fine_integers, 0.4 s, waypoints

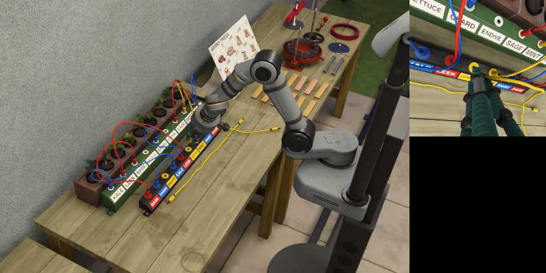R 606 108 121, 42 -15 -89, 80 -39 45, 16. Base. Camera -121 1398 1417, 35 -67 -66, -87 -49 3
60620,10819,12059,23218,14635,3993,1595,0,0,0

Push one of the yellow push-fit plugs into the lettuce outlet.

61513,10097,9758,22549,14763,3945,653,-2,-13,-5
